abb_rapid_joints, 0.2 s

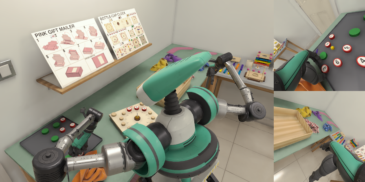R joints 125 138 -67 125 -100 96 -151, 223 -587 207, 1 2 -100, 65 -76 -1, 96, tips 15 -12 123, 21 106 124, 4 106 125, -13 107 122, -28 104 102. L joints 127 68 -114 132 74 -114 147, 413 313 44, -1 0 -100, -4 -100 0, 38, tips 15 -20 124, 24 -73 125, 6 -73 125, -10 -40 66, -21 -39 59. Torso joints 130. Base. Camera -239 528 824, 61 -57 -55, -68 -73 1
T_ROB_R: MoveAbsJ [125.3,138.2,-66.5,125.2,-100.5,95.9,-150.8], vmax, fine, tool0;
T_ROB_R: g_MoveTo 96.0;
T_ROB_R: Set_thumb [15.0,-12.0,123.1];
T_ROB_R: Set_index [21.1,105.7,124.2];
T_ROB_R: Set_middle [4.0,106.3,125.3];
T_ROB_R: Set_ring [-12.5,106.7,121.6];
T_ROB_R: Set_little [-28.1,104.4,102.2];
T_ROB_L: MoveAbsJ [127.1,68.3,-114.2,132.3,73.8,-113.6,147.3], vmax, fine, tool0;
T_ROB_L: g_MoveTo 37.8;
T_ROB_L: Set_thumb [15.0,-20.3,124.4];
T_ROB_L: Set_index [23.6,-73.0,125.3];
T_ROB_L: Set_middle [6.0,-73.2,125.0];
T_ROB_L: Set_ring [-9.5,-40.1,66.0];
T_ROB_L: Set_little [-21.0,-39.5,59.0];
Set_torso [129.6];
Set_base [0.0,0.0,0.0];

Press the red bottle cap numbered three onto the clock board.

T_ROB_R: Set_thumb [14.9,-12.0,123.1];
T_ROB_L: MoveAbsJ [127.0,68.2,-114.3,132.2,73.5,-113.3,147.0], vmax, fine, tool0;
T_ROB_L: g_MoveTo 37.7;
T_ROB_L: Set_thumb [14.9,-19.8,123.9];
T_ROB_L: Set_index [23.6,-72.7,125.2];
T_ROB_L: Set_ring [-9.5,-40.1,65.3];
T_ROB_L: Set_little [-20.8,-39.5,58.5];
